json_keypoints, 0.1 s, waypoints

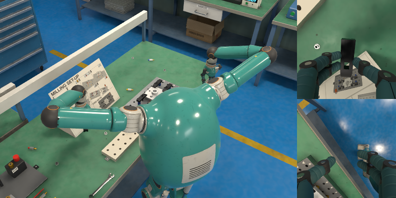R 281 -399 158, 1 1 -100, -100 0 -1, 42, tips 0 -30 146, 12 28 146, -12 29 147. L 337 374 112, -1 -2 -100, 24 97 -2, 20, tips 0 20 145, 12 -17 146, -12 -17 146. Base. Camera -839 592 1311, 67 -35 -66, -45 -89 1
{"right": {"points": [279.7, -399.8, 278.0, 311.7, -398.8, 158.4, 250.2, -398.6, 157.7], "thumb": [0.0, -30.1, 145.6], "index": [11.5, 28.4, 146.3], "middle": [-11.5, 28.7, 146.7]}, "left": {"points": [338.3, 376.7, 231.5, 341.8, 393.6, 111.1, 332.5, 355.2, 111.9], "thumb": [0.0, 19.6, 144.9], "index": [11.5, -16.9, 146.4], "middle": [-11.5, -17.2, 146.3]}, "base": [0.0, 0.0, 0.000]}

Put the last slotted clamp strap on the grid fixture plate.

{"right": {"points": [278.9, -399.7, 277.7, 311.1, -398.6, 158.1, 249.7, -398.5, 157.4], "thumb": [0.0, -29.5, 145.5], "index": [11.5, 28.5, 146.2], "middle": [-11.5, 29.3, 146.6]}, "left": {"points": [345.1, 295.9, 231.2, 348.2, 304.4, 111.0, 339.0, 281.6, 111.6], "thumb": [0.0, 3.9, 138.9], "index": [11.5, -4.3, 141.6], "middle": [-11.5, -5.4, 142.3]}, "base": [0.0, -0.8, 0.001]}
